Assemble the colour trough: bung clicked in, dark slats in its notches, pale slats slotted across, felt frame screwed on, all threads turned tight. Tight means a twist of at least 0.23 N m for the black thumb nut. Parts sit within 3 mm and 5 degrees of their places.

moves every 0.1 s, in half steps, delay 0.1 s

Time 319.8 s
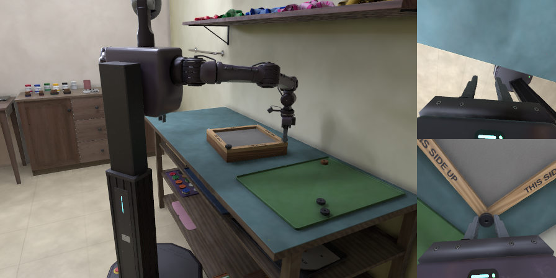C520 R601633613500600500534500594032e561542554 L430627680500600500558500419040e362531669

R498496498500608500500
R498496498500608500500e499500510
R498496498500610500500e501496514
R498498498500608500500
R498498498500608500500e501502514
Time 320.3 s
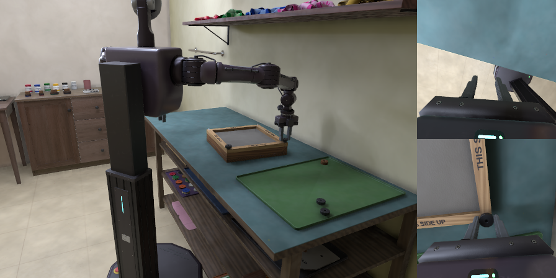C520 R601633613500600500598500518032e561542554 L430627680500600500558500419040e362531669

R498496498500608500500
R498496498500608500500e499502510
R498496498500610500500e501498514
R498496498500610500510
R498496498500608500506
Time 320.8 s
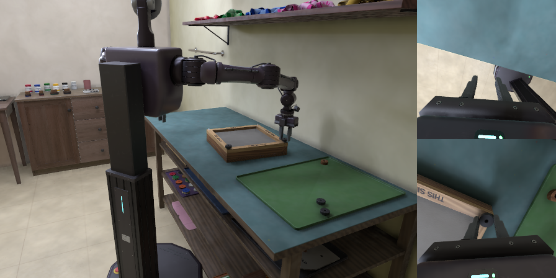C520 R601633613500600500565500424032e561542554 L430627680500600500558500419040e362531669

R498496498500592500500
R498496498500516500500
R496498498500434500500e501490514
R496498500500398500500
R496498500500390500500
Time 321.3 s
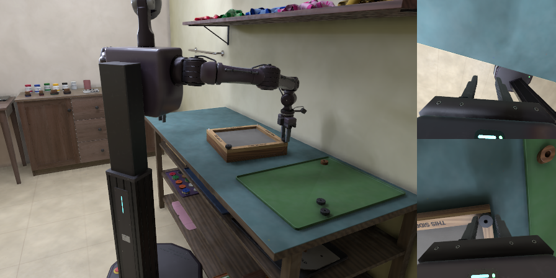C520 R601633612500600500535500406038e561543554 L430627680500600500558500419040e362531669

R496498500500390500500
R496498500500392500500
R496498498500392500500e497484512
R496496498500390500500
R498496500500390500500
